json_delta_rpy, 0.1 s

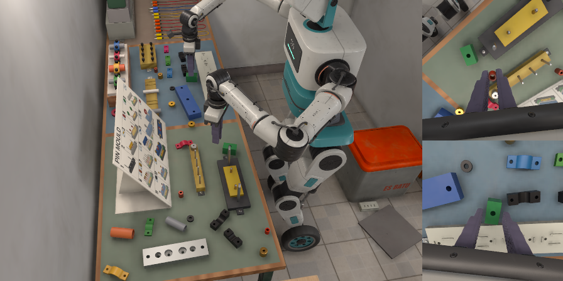R 512 -280 58, 0 1 -100, -12 -99 -1, 40. L 445 229 128, 1 0 -100, 43 90 0, 15. Base. Camera 550 1162 1110, -6 -68 -73, -100 9 0

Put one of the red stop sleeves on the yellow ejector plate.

{"left": {"position": {"x": -9.9, "y": 18.3, "z": 2.4}, "grip": 0.00}}
